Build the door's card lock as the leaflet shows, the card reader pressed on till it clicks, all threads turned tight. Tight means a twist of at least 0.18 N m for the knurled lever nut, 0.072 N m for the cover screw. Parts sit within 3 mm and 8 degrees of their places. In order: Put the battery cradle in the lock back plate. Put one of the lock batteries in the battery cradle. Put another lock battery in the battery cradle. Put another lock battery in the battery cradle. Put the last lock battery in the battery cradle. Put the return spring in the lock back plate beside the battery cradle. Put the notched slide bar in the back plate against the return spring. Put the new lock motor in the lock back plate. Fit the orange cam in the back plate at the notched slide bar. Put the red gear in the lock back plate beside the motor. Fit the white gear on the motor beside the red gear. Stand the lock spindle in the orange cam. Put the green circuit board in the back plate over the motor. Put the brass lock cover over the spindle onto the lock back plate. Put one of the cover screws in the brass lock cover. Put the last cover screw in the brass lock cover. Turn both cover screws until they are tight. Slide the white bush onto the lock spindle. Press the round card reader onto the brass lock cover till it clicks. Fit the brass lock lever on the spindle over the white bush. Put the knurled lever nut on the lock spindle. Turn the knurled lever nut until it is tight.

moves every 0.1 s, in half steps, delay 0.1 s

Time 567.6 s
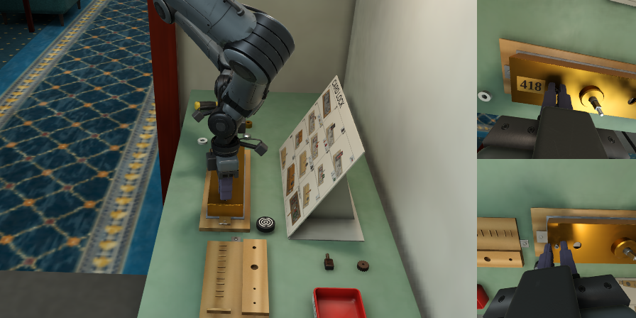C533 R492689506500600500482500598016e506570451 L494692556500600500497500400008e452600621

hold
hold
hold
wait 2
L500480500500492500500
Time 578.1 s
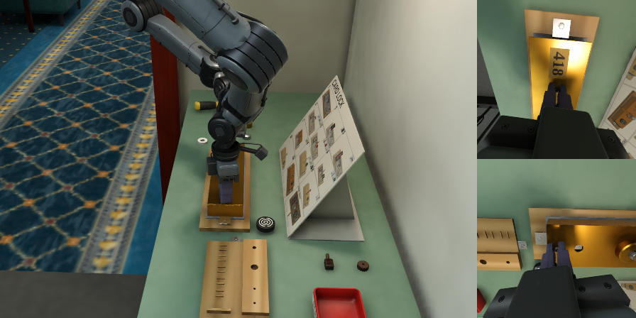C533 R493692506500600500482500598008e504573449 L494692556500600500599500487008e430603610

hold
R500500500500524500500 L498500499500526500500
R500500500500566500500 L498502499500568500500e534498526
R500500500500596500500 L498502499500596500500
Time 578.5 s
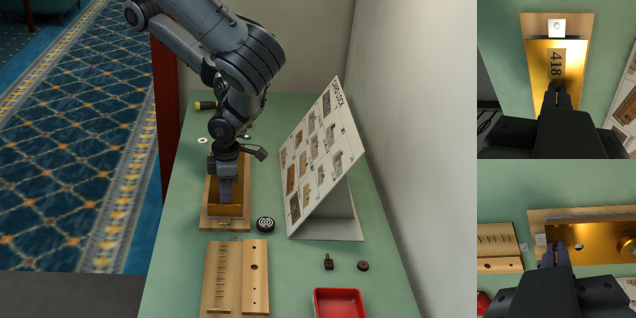C533 R493692506500600500496500600008e503574449 L494692556500600500596500472008e431603611

R500500500500604500500 L498500499500604500500
R500500500500604500500 L499500497500606500500e563490534
R500500500500604500500 L499502497500606500500
R500500500500606500500e458528481 L499502497500606500500
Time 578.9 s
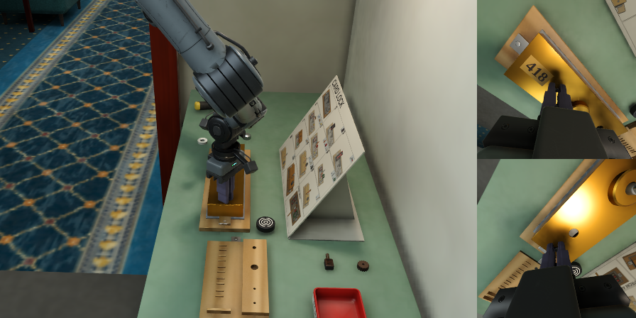C533 R493692506500600499568500573008e494581442 L494692556500600500548500412008e443602618

R500500500500606500500 L499502497500604500500
R500500500500604500500 L499502497500604500500
R500500500500604500500 L499500497500604500500e569478519
R500500500500604500500 L499500497500604500500
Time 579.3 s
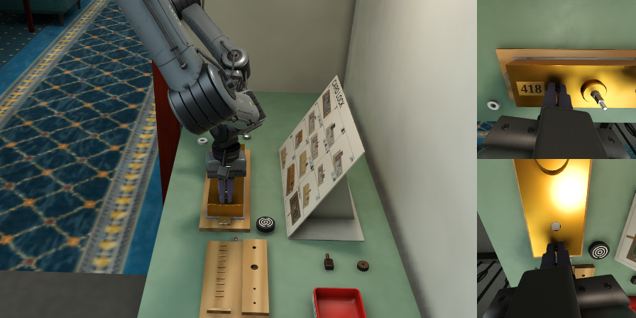C533 R493692506500600499600500501008e483588439 L494692556500600500470500405008e457598623

R500500500501604498500e450524493 L499502497498604499500
R500500500501606498500 L500502496498604499500
R500500500500606500500 L499502497500604500500
R500500500500604500500 L497502496500604500500
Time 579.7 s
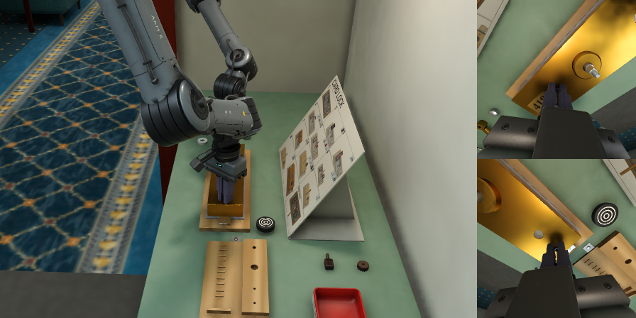C533 R493692506500600500570500429008e472593437 L494692556500600500410500455008e471593625

R500500500500604500500e445522504 L497502496500604500500
R500500500500604500500 L497502496500604500500
R500500500501604498500 L497502496500606500500e554472491
R500500500501604498500 L497502496498606499500
